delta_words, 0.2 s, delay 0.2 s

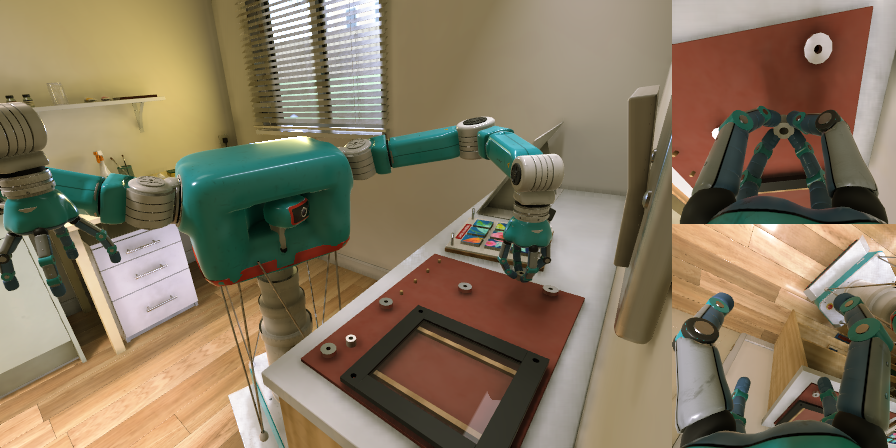R -446 239 469, 0 100 0, 87 0 49, 120, tips 0 -67 123, 66 0 123, 0 66 123, -66 0 123. L 357 398 616, 0 100 0, 99 -1 -13, 14, tips 0 13 122, 13 0 122, 0 -14 122, -14 0 122. Base. Camera 472, -3 38 92, 100 8 0

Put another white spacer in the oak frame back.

R right 0 open 1t500500500i500500500m500500500r500500500 L left 24 up 14 away 97 cw 11 close 14t500491496i489500495m500512494r512500494 B500500500
